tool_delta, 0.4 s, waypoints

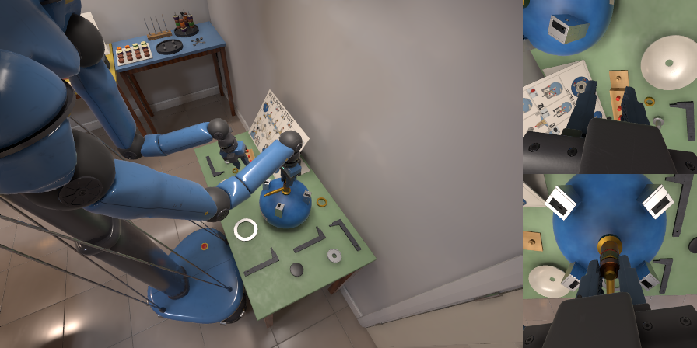R 70 794 549, -1 100 0, 54 1 -84, 23. L -111 797 640, 29 96 3, -95 29 8, 33. Base. Camera 1046, -3 80 59, 100 4 0

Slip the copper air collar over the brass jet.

R500500503500500500513 L500500500 B500500500
